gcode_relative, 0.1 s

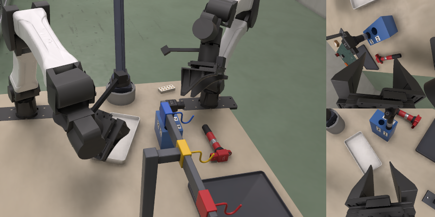R 329 -35 142, -37 47 -81, 69 72 10, 46. L 185 179 135, 52 -19 -83, -61 60 -52, 75. Camera 980 -92 685, -78 20 -59, 19 98 7

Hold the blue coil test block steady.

T1 G91 G1 X-0.6 Y10.6 Z0.7 A1.0 B3.4 C-1.0 S46.0
T2 G91 G1 X-3.7 Y-4.4 Z-0.7 A2.7 B-0.9 C-2.9 S75.0
